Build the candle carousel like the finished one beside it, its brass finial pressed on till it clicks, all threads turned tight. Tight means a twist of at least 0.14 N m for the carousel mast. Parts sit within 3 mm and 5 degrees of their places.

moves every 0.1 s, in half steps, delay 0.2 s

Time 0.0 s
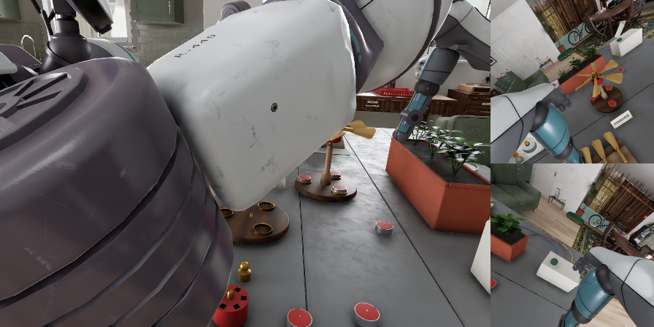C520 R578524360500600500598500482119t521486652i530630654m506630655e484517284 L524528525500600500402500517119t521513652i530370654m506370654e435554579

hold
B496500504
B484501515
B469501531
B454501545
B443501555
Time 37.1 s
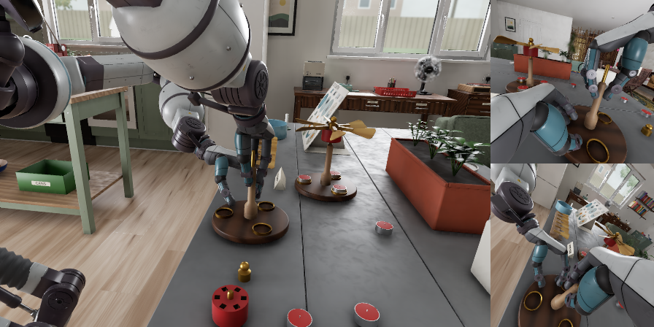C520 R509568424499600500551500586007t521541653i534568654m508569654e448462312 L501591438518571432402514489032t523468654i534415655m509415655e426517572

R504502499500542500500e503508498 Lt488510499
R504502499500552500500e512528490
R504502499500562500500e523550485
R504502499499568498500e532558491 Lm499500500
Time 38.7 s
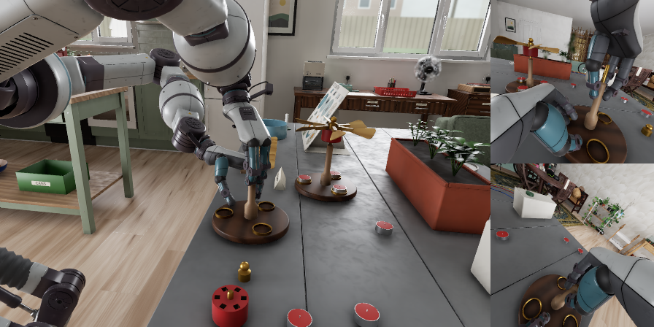C520 R509568424501600501521501402007t521541653i534567654m508568654e471474348 L502591438518571432402515489032t523468653i534415655m509415654e426517572

hold
hold
R502502499500488500500t502507498i499497499m500498499
R502502499500472500500t500501500i500499500m500499500
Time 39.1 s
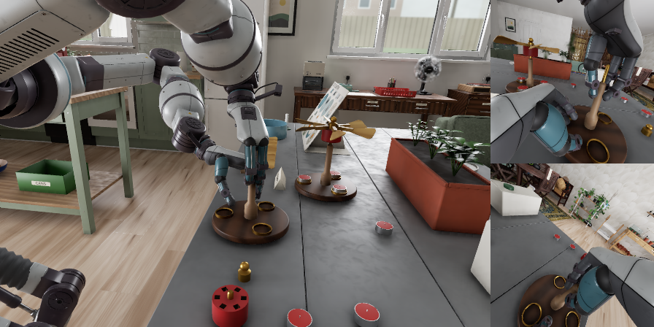C520 R509568424500600500512500401007t521541653i534568654m508569654e472473353 L502591438518571432402515489032t523468653i534415655m509415654e426517572

R502502499501438502500t500499500i500501500m500501500e486488464
R504502499501404502500e485506426
R503502501500384500500t499499500i500501500m500502500e486534394 Lt487509499
R503504501502380499500m500502500e484562369
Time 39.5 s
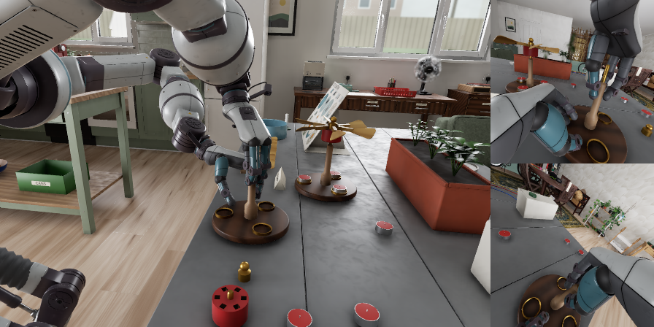C520 R509568424500600500532500405008t522540653i534569655m508569654e470472349 L502591438518571432402515489032t523468653i534415655m509415654e426517572

R503504501503380501500t499498500i500503500m500503500e478586357
R504502499503382501500m500503500
R503502498503386501500
R500502500504392499500i500502500m500503500e447542389 Lm500500501
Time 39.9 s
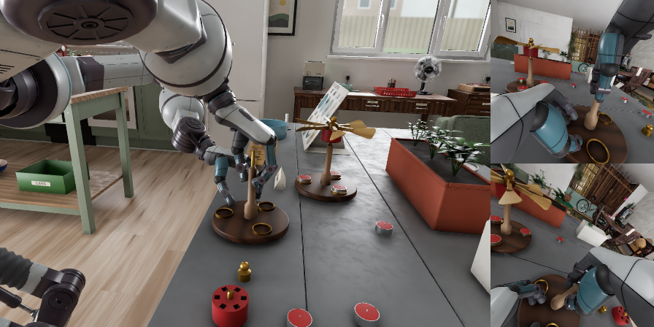C520 R509568424499600499595501467013t521538653i534571655m508572654e467482326 L502591438519571432402515489033t523469653i534415655m509416654e426517572

R501500502504402499500t500501500i500504500
R503502501504412499500t501502500
R503502501503420501500t501503500e470526450 Lt488508501
R503504501503424501500
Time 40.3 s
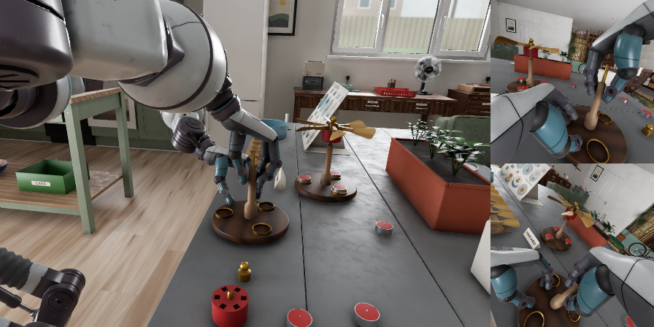C520 R509568424499600499595501531017t521537653i534573655m508575654e459491305 L502591438519571432402515488033t523469653i534415655m509416654e426517572

R504500502504428502500m501501501
R504500499504430502500 Lt488508500
R506502501504432502500e505550490
R504502502503430501500e517576496
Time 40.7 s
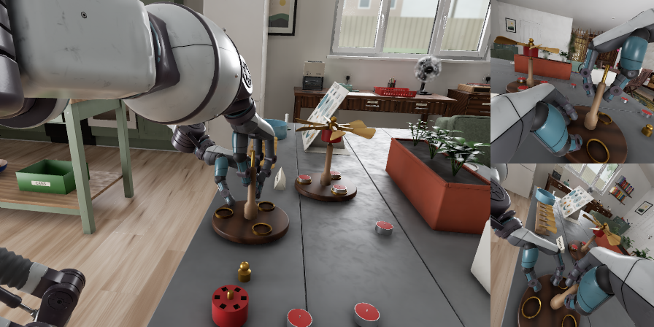C520 R509568424500600499566501575016t522539653i534576655m509576654e454496297 L502591438519571432402515489032t523468653i534415655m509415655e426517572

R503504501501428502500e524588508
R503504501501426502500
R504502502501420502500
R502502503501412502500e543540551 Lm500499500
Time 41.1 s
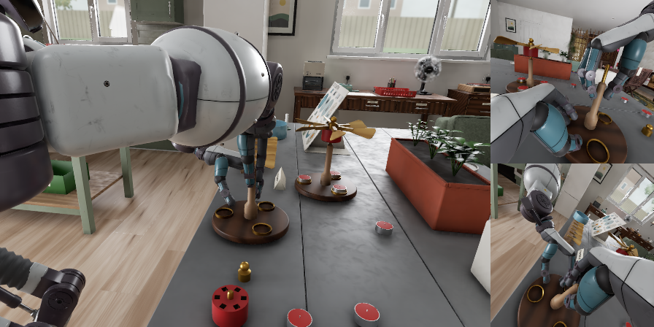C520 R509568424500600500517500598016t522539653i534576655m509576655e457509296 L502591438519571432402515489032t523468653i534415655m509416655e426517572

R502502503499402503500
R504502502499392503500e558520589 Lm500499499
R504502502499384503500
R502502503499382503500e559498612
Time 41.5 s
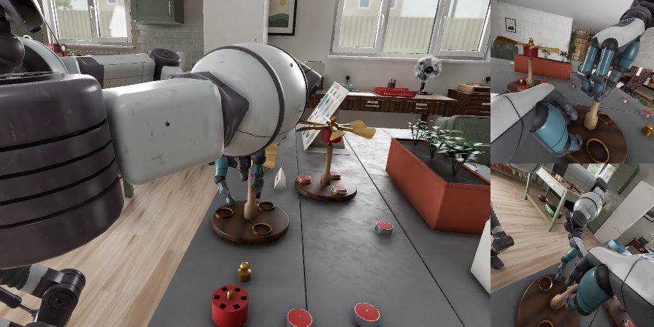C520 R509568424500600500456500590016t522539653i534576655m509576655e465518305 L501591438518571432402515489032t523468653i534415655m509415655e426517572

R501506504497380502500i499500500e555486617
R502502503496380501500e545482609 Lt487508500m500501501
R502500503497380499500e535452606
R502500503497380499500e521404598
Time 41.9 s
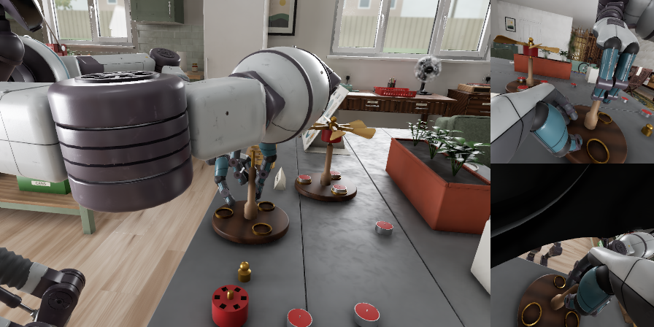C520 R509568424500600501404499529016t522539653i534576655m509576655e475519325 L502591438518571432402514489033t523468653i534415655m509415654e426517572

R502496503497380499500t499501500e506364589 Le505510497
R501500502497380499500e494364583
R502502499496398501500e490404559
R503500498497440499500
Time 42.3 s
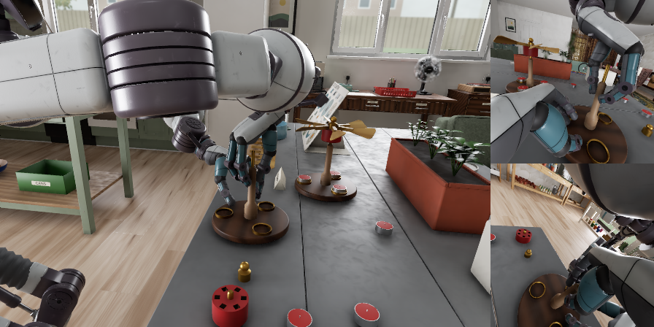C520 R509568424500600501414500449016t521539653i533576655m509576655e480503344 L502591438518571432402515489033t523469653i534415655m509415655e426517572

R503502498497478499500 Lm499500500
hold
R503502501t501501499
Rt501502499i500499500m500498499 Lt487508500m499501500
